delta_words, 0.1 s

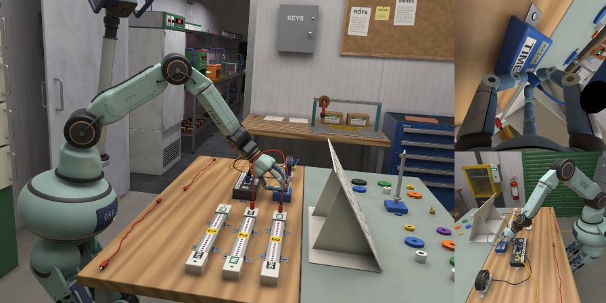R 239 508 1477, 72 68 -14, 67 -73 -15, 21, tips 0 -13 143, 20 9 146, -19 8 146. Base. Camera 561, 1 25 97, 100 -5 0

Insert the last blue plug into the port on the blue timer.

R down 1 tipleft 1 open 9t500489504i500502501m500503501
